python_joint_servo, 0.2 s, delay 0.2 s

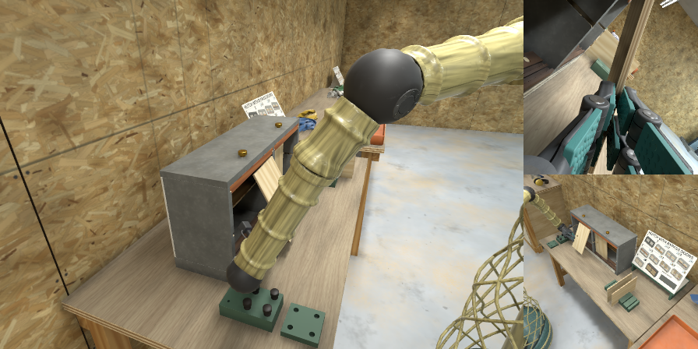R joints 89 -7 -19 70 -36 -90 126, 635 -459 131, -68 -73 -4, -66 59 47, 6. Torso joints 798. Base. Camera 933 217 632, -31 -85 -42, -94 35 -1
arm.servo_j([1.548, -0.123, -0.339, 1.223, -0.632, -1.579, 2.193])
arm.gripper.move(0.006)
torso.move(0.798)
base.move(0.000, 0.000, 0.000)

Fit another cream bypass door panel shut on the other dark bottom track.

arm.servo_j([1.535, -0.093, -0.343, 1.159, -0.651, -1.621, 2.161])
arm.gripper.move(0.000)
